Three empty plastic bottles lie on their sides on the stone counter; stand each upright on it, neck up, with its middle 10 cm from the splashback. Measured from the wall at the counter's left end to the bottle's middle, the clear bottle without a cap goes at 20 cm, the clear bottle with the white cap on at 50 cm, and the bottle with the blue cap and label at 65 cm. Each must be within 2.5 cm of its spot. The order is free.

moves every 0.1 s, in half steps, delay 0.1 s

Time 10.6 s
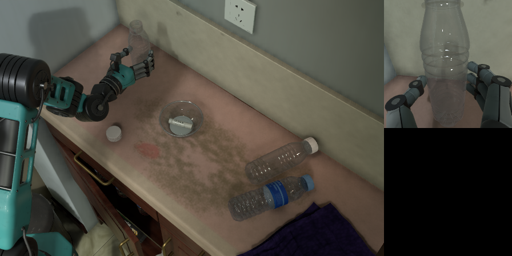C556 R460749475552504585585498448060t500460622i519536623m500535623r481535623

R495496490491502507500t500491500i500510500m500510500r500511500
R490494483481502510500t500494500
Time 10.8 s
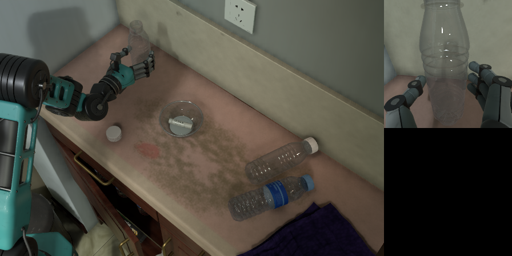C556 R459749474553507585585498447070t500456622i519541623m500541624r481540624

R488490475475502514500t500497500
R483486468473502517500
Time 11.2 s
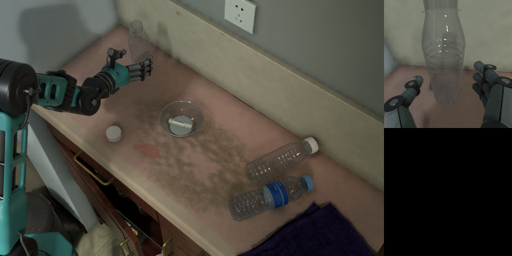C556 R456747468552529580584498446076t500454622i519545623m500545623r481545623

R492478461472502519500
R500474464472502519500
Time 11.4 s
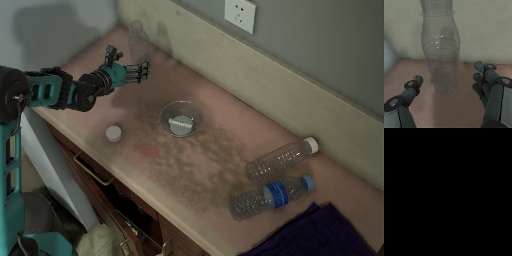C556 R455745464550540577584498446077t500454622i519545623m500545623r481545623

R507472465473502517500
R508480475479502514500
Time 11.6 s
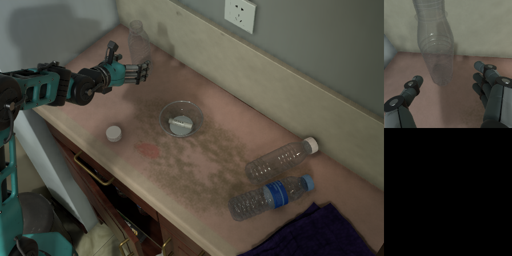C556 R456742460548550572584498446077t500453622i519545623m500545623r481545623

R507488485487502509500
R503494494492502505500
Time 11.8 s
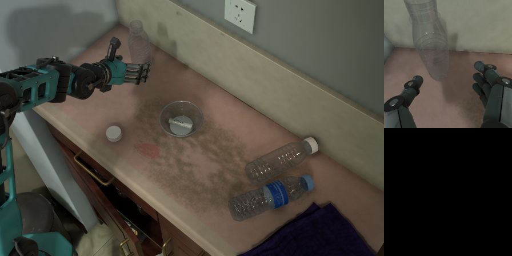C556 R456741458546556569584498445077t500453622i519545623m500545623r481545623

hold
hold
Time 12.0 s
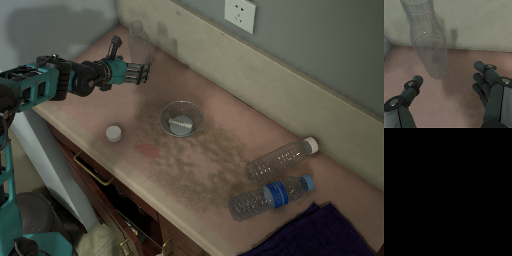C556 R456740458546557568583498445077t500453622i519545623m500545623r481545623

hold
R508494495498502500500t500505500i500497500m500497500r500497500
R519488488494506503500i500496500m500496500r500496500
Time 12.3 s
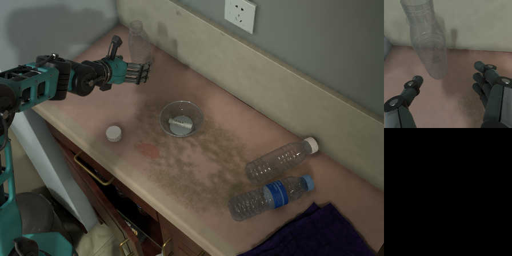C556 R456740457546557568583497445076t500454622i519545623m500545623r481545623

R540482474492510503500i500496500m500496500r500496500
R558480460488512505500t500501500i500499500m500499500r500500499
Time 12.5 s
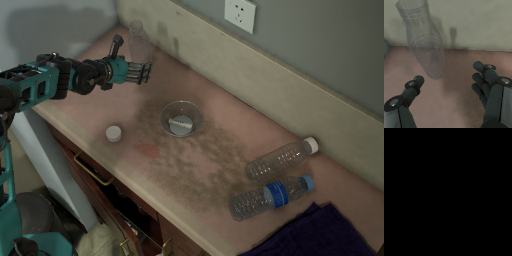C556 R459739456548559565582497443071t500457622i519543623m500542623r481543623

R573482449486512505500t500505500i500498500m500499500r500499500
R583486442488512505500t500500499m500499500r500498500
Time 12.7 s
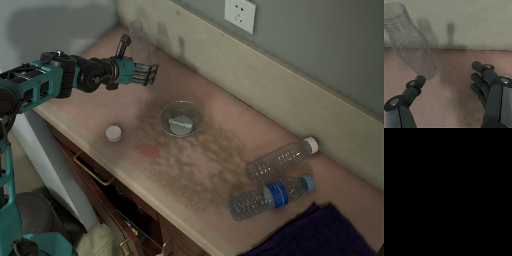C556 R466736451549563560579496439069t500457622i519542623m500542623r481542623

R590490437488514505500t500501500
R590492439487514507500t500503500i500497500m500496500r500496500
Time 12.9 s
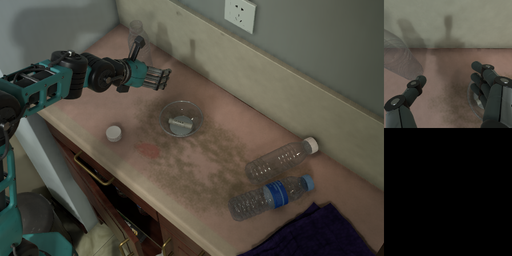C556 R476735444551566555577495436067t500459622i519541623m500541623r481541623

R590496439487514507500t500500501i500499500m500499500r500499500
R588498437489514507500t500499500i500501500
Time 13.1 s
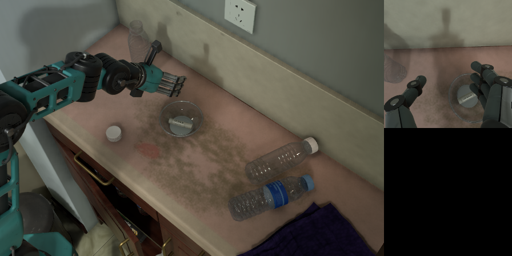C556 R485734438552571549573493432065t500460622i519540623m500540623r481539623

R590498437489514509500i500501500r500501500
R588498439489514509500
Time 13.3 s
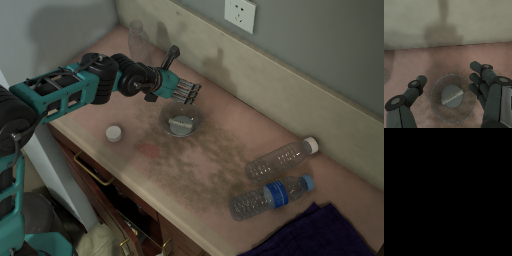C556 R495734431552574543570492429066t500459622i519540623m500540623r481539623

R590500437491514509500
R590502437491512509500
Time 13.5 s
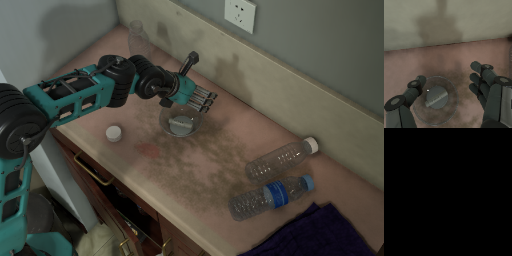C556 R505734424551577537566492426066t500458622i519540623m500540623r481540623

R590504439491512509500
R590506439491514509500
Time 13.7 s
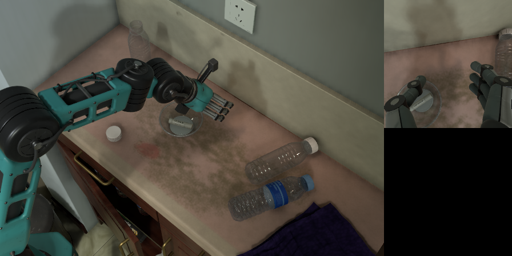C556 R515734418550580532564491423067t500458622i519540623m500540623r481540623

R588508437491514511500
R588510437491514511500
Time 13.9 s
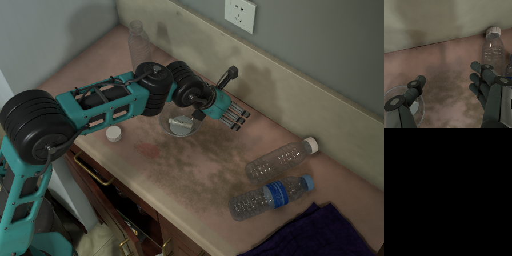C556 R524735411549583527560491420067t500458622i519540623m500540623r481540623

R588516439493512511500
R585522441493512511500
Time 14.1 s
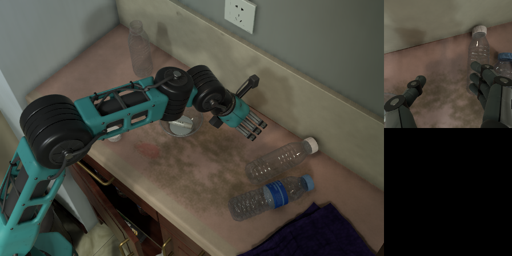C556 R534736404546586522556491418067t500458622i519540623m500540623r481540623

R570530451493514511500
R551532465493514511500
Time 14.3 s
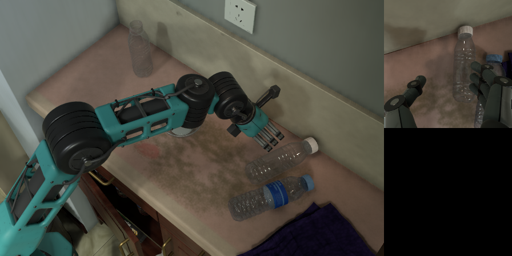C556 R543739398543588518553491416067t500458622i519540623m500540623r481540623

R528528481495510509500
R513522491496506504500
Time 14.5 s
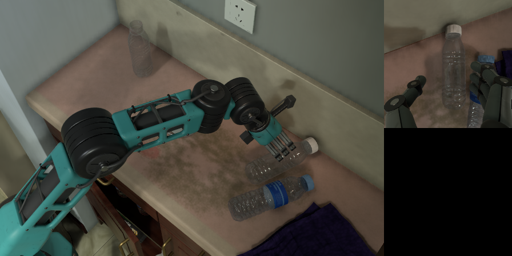C556 R547743395540591514549491413067t500458622i519540623m500540623r481540623

R504512498
hold
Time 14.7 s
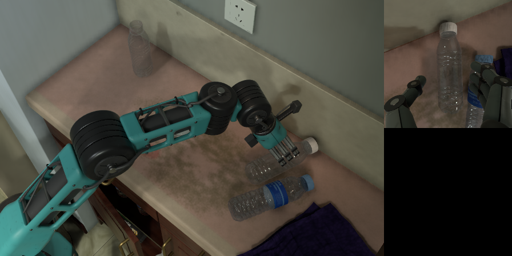C556 R548745394539591512548491413067t500458622i519540623m500540623r481540623

hold
hold
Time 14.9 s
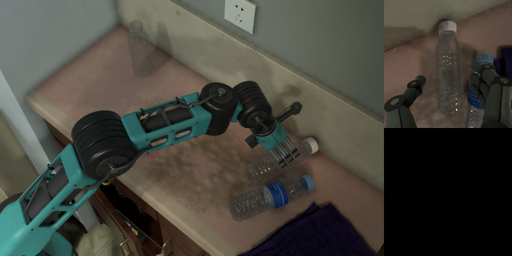C556 R548745394539591512548491413067t500458622i519540623m500540623r481540623

R502504502498502504500
R504510504497502508500
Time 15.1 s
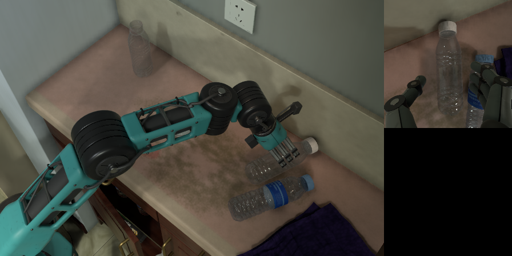C556 R548745394539592511547491412067t500458622i519540623m500540623r481540623

R507524505495502513500
R506534503492504517500
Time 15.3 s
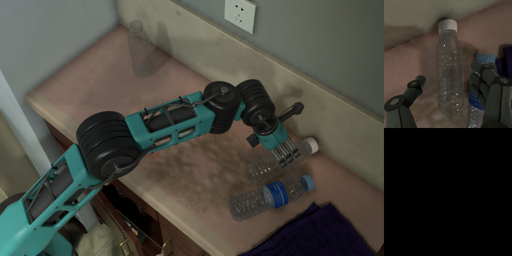C556 R549747395535593510547492412067t500458622i519540623m500540623r481540623

R506540501490504519500
R504540500492504517500
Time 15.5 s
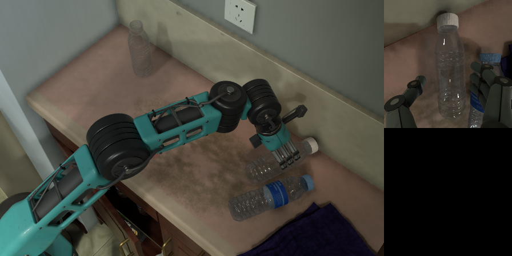C556 R550752395528596505546491412067t500458622i519540623m500540623r481540623

R502536500493502513500
R500530500495502511500t500502500i500499500m500499500r500498500
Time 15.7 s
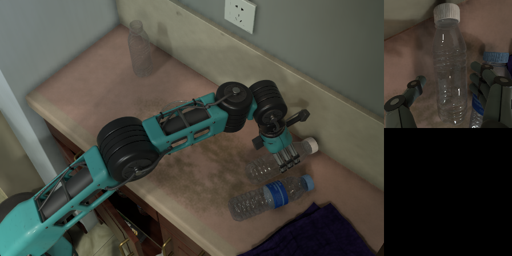C556 R550756395523597503546491411067t500458622i519540623m500540623r481540623

R498526500t500505500i500495500m500495500r500495500
R498520500t500505500
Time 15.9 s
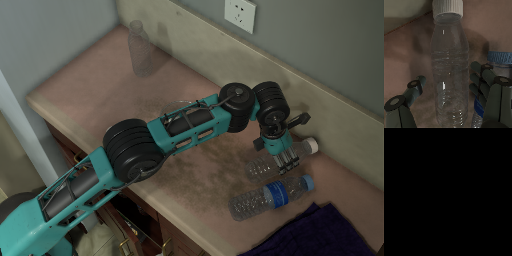C556 R550759395521598501545492411064t500460622i519539623m500539623r481538623

R500512500i500495500m500495500r500495500
R500508502t500498500i500495500m500495500r500495500
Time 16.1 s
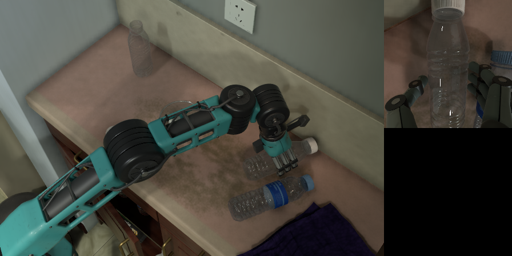C556 R550760395521598501545492411059t500462622i519536623m500536623r481536623

Ri500501500m500500499r500495500
R500500500i500501500m500501500r500495500
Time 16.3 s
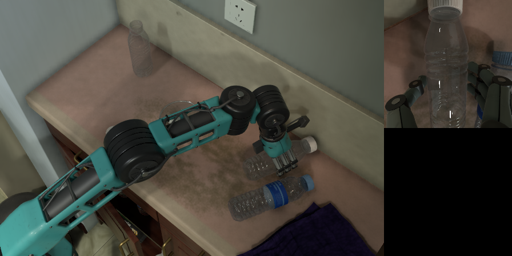C556 R549760395521598501545492411060t500460622i519535623m500534623r481533623

Rr500495500
Rt500502500i500499500m500499500r500499500
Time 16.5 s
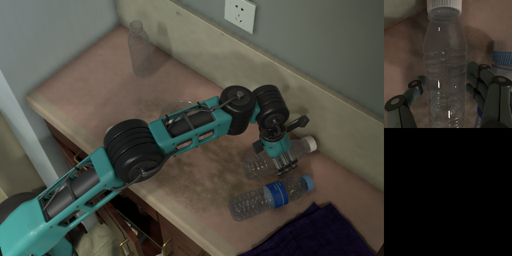C556 R550760395521598501545492411062t500459622i519536623m500536623r481531623

Rt500507500i500497500m500496500r500499500
Rt500508500i500496500
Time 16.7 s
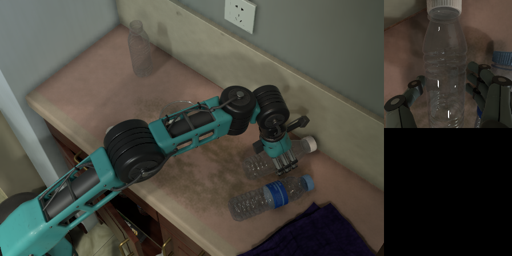C556 R550760395521598501545492411060t500460622i519535623m500535623r481532623

Rm500496500r500497500
R498494498504498496500i500496500r500495500
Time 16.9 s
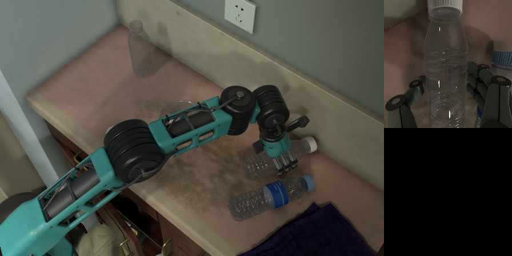C556 R550760395521598501545492411057t500462622i519535623m500534623r481532623

R496488498507496489500t500506500m500496500
R488476497514494483500
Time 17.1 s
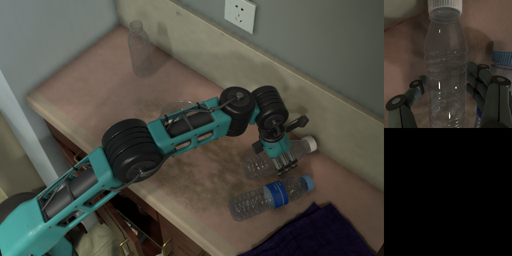C556 R549759395524597504546492412057t500462622i519534623m500533623r481531624

R478468498520492476500r500496499
R468462501524490474500
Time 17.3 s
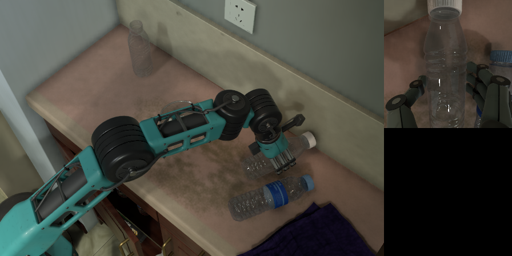C556 R547756394532594512548494413056t500462622i519534623m500533623r481531624

R461464510524490474500
R457466516522490476500
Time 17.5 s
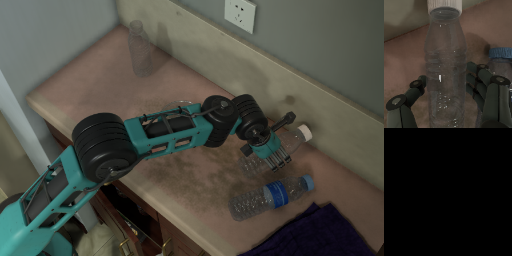C556 R543752396540589521551497414056t500462622i519533623m500533623r481531623

R456470522522488476500
R459474528524486474500
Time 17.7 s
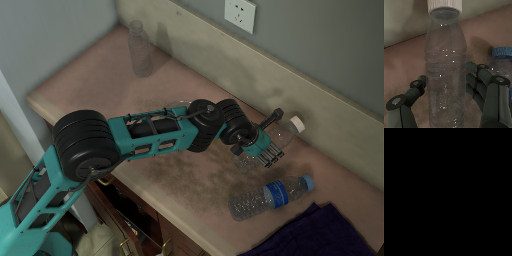C556 R539748398547583530555499416056t500462622i519533623m500533623r481531623

R461476530524486474500
R463478534524486476500
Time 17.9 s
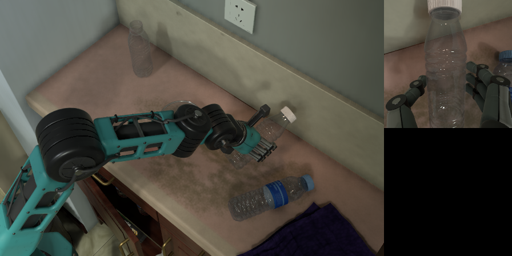C556 R534746401553575540559501419056t500462622i519533623m500533623r481531623

R466480540524486476500
R468482541524486476500
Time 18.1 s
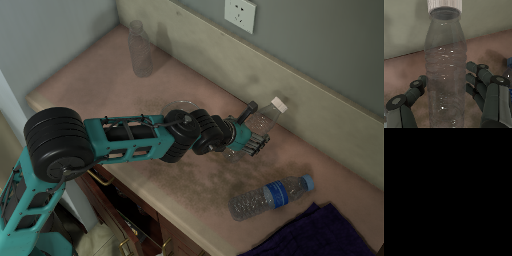C556 R531743406557566549563503423056t500462622i519533623m500533623r481531623

R470482545522486476500
R474486547522486476500
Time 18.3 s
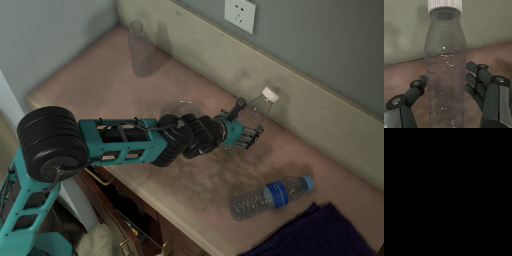C556 R527741411560557557567503426056t500462622i519533623m500533623r481531623

R477488549524484474500
R479492550524484474500
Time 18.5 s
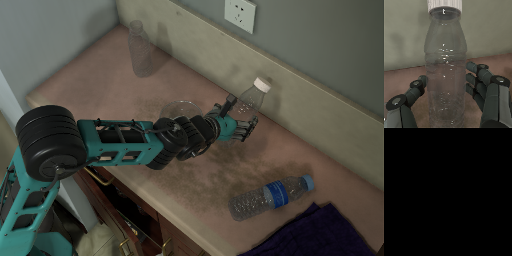C556 R525740416561546565572502430056t500462622i519533623m500533623r481531623

R479494552522484476500
R481500552522482476500
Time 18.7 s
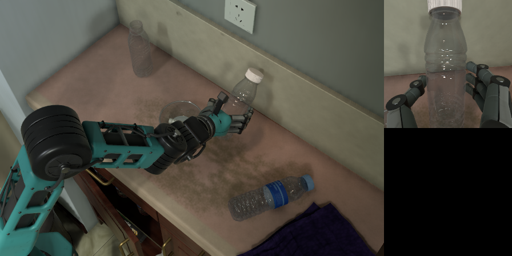C556 R522739422561534571576501435056t500462622i519533623m500533623r481531623

R485510550522482476500
R492520539522484476500
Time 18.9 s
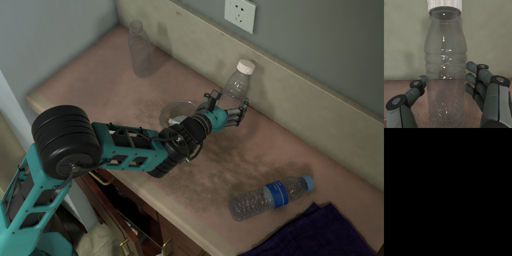C556 R520739427559523578580499440056t500462622i519533623m500533623r481531623

R495524527522484476500
R499522512518486480500
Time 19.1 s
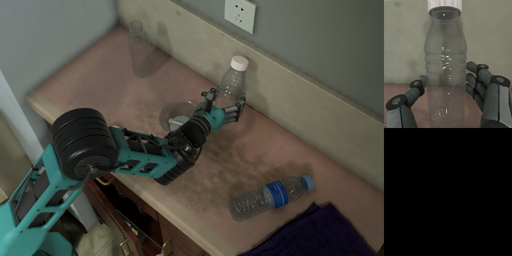C556 R520742430556512582583497444056t500462622i519533623m500533623r481531623

R502514502513490487500
R500506500
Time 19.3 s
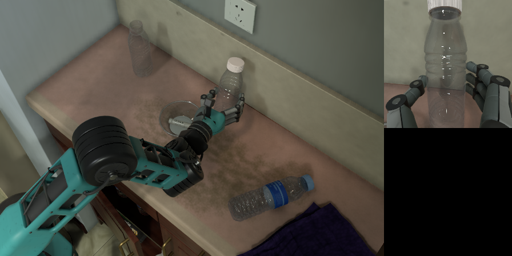C556 R520743431553505585585495447056t500462622i519533623m500533623r481531623

R500502500502498498500
hold
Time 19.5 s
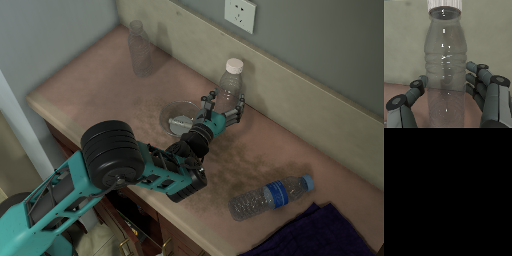C556 R520743431553504585585495448056t500462622i519533623m500533623r481531623

hold
hold
R500504500
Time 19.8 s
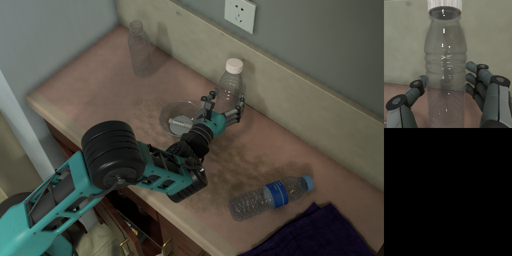C556 R520744431552504585585495448056t500462622i519533623m500533623r481531623

R500508500
R500510500
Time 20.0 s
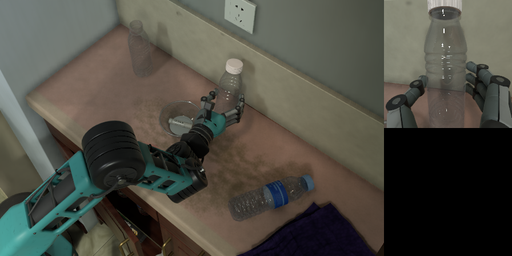C556 R520744431552504585585495448056t500462622i519533623m500533623r481531623

R500510500
R500510500
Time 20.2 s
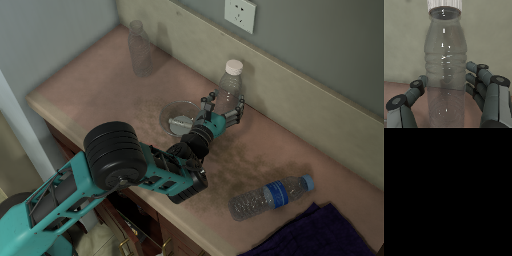C556 R520745431552504585585494448056t500462622i519533623m500533623r481531623

R500510500
R500508500
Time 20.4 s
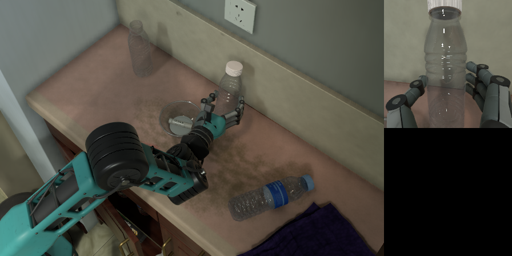C556 R520746431552504585585495448056t500462622i519533623m500533623r481531623

R500506500
R500500500
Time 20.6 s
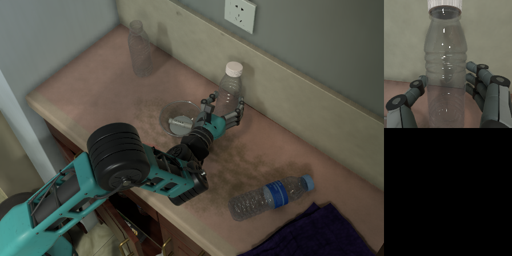C556 R520747431552504585585494448056t500462622i519533623m500533623r481531623

hold
hold
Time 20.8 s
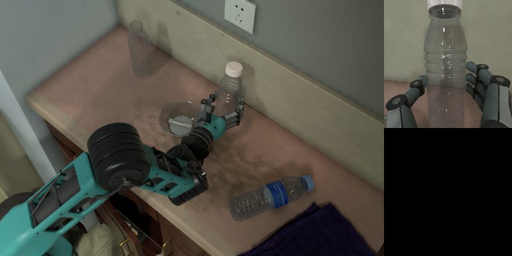C556 R520747431552504585585495448056t500462622i519533623m500533623r481530623

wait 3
R496500496
R493500491
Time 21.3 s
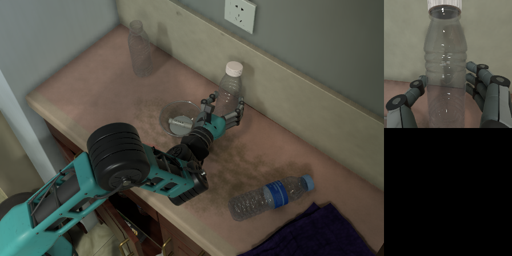C556 R520747431552504585585495448056t500462622i519533623m500533623r481530623

R493502489
R495502488
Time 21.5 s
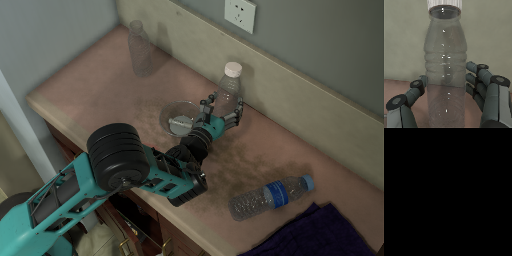C556 R519747429552504585585495448056t500462622i519533623m500533623r481530623

R495502488
R493504489
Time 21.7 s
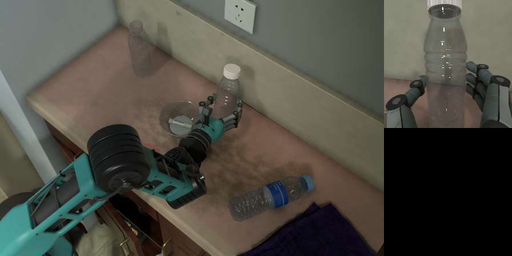C556 R518747428552504585585495448056t500462622i519533623m500533623r481530623

R493504491
R493504491
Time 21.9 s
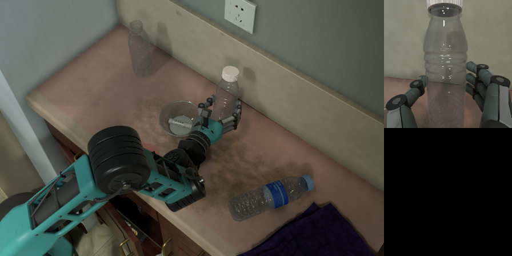C556 R517747427552504585585495448056t500462622i519533623m500533623r481531623

R495504494
hold
